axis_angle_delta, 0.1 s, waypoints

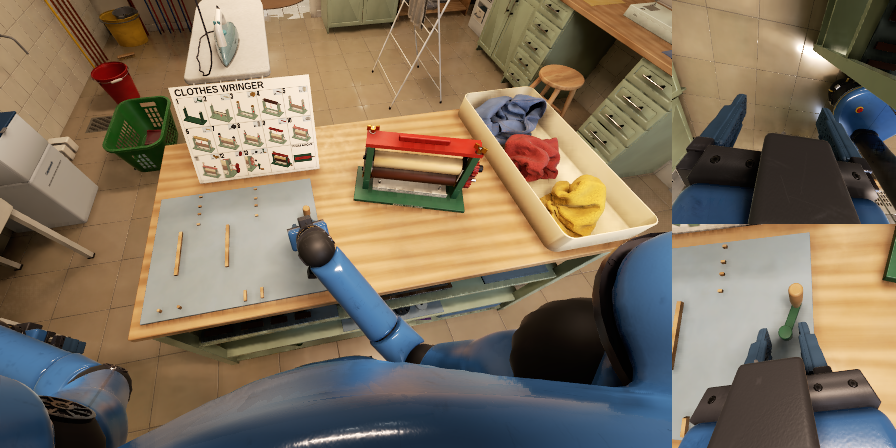R 517 6 902, 70 11 -71, 16 -99 0, 38. L 321 670 797, 0 0 -100, 0 -100 0, 94. Base. Head -10 58. Camera 97 -12 1573, 52 -9 -85, -17 -99 0

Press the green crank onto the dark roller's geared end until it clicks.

right position: 2.0 0.4 -3.7; rotation: 0.77 0.45 -0.45 0.9
left position: 0.1 0.0 0.0
base: 0.0 0.0 -0.1
head: -1.0 -0.2
